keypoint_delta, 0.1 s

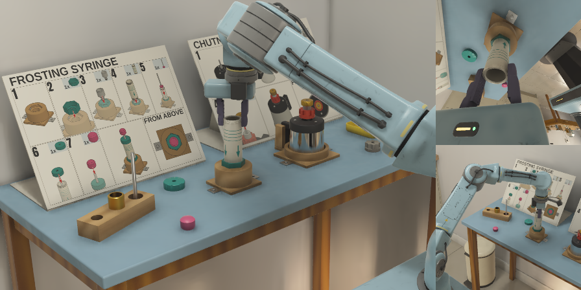R 36 493 1493, -2 100 1, 98 2 -20, 39. Base. Camera 644, -1 34 94, 100 3 0

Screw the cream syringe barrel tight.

R499507501491501499515499495 B500500500
